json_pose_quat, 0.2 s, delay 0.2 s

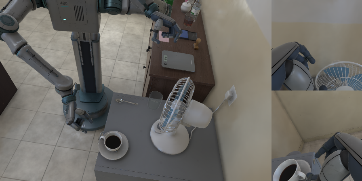R 656 121 121, 27 78 -57, 93 -37 -6, 20, tips 14 21 122, 15 75 123, 6 36 87, -9 32 78, -18 32 70. L 441 447 457, 71 7 -70, -10 -97 -20, 31, tips 15 -12 112, 16 -81 110, 6 -36 87, -8 -31 78, -19 -32 71. Camera 1077 251 922, -63 10 -77, 3 99 11
{"right": {"position": [0.656, 0.121, 0.121], "rotation": [0.283, -0.741, -0.484, -0.370], "gripper": 0.020, "thumb": [0.014, 0.021, 0.122], "index": [0.015, 0.075, 0.123], "middle": [0.006, 0.036, 0.087], "ring": [-0.009, 0.032, 0.078], "little": [-0.018, 0.032, 0.070]}, "left": {"position": [0.441, 0.447, 0.457], "rotation": [0.074, -0.918, 0.084, -0.381], "gripper": 0.031, "thumb": [0.015, -0.012, 0.112], "index": [0.016, -0.081, 0.110], "middle": [0.006, -0.036, 0.087], "ring": [-0.008, -0.031, 0.078], "little": [-0.019, -0.032, 0.071]}}

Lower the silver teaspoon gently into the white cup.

{"right": {"position": [0.610, 0.083, 0.165], "rotation": [0.284, -0.740, -0.485, -0.370], "thumb": [0.015, 0.020, 0.122], "middle": [0.006, 0.036, 0.086], "ring": [-0.009, 0.031, 0.078]}, "left": {"position": [0.481, 0.409, 0.441], "rotation": [0.063, -0.916, 0.225, -0.327], "gripper": 0.011, "thumb": [0.017, -0.027, 0.104], "index": [0.017, -0.070, 0.105], "ring": [-0.009, -0.031, 0.078], "little": [-0.018, -0.032, 0.071]}}
